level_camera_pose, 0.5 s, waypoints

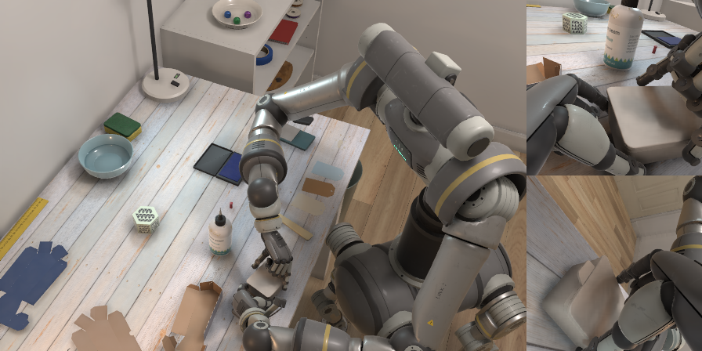R 76 1250 811, -32 86 -39, 77 0 -64, 55, tips 13 -6 104, 12 85 105, 5 37 62, -8 33 54, -18 33 49. L 50 1285 781, 44 64 63, 82 0 -57, 40, tips 13 -2 106, 13 -72 106, 5 -38 53, -9 -36 47, -19 -35 43. Camera 1297, 4 74 67, 100 -5 0
R519812453468586461577500436055t500500500i500500500m500500500r500500500l500500500 L513821445544564563582500443040t500500500i500500500m500500500r500500500l500500500

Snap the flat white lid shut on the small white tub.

R519809453468586461577500436044t500508500i500492500m500500501r499500501l500500501 L513821445544564563582500443024t501489501i500515499
